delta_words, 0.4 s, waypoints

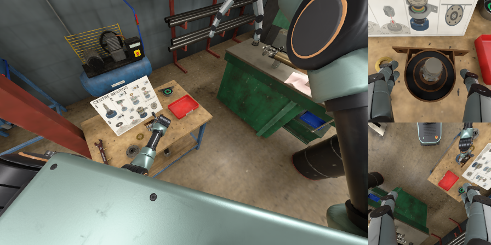R 167 182 473, 0 100 0, -97 0 24, 126, tips 0 -75 146, 12 74 147, -12 74 147. L -201 767 484, -35 81 48, 81 0 59, 124, tips 0 71 146, 12 -70 147, -12 -70 147. Base. Camera 857, 0 84 54, 100 0 0

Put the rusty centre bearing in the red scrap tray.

L down 1 close 17t500490500i500511500m500511500 B500500500
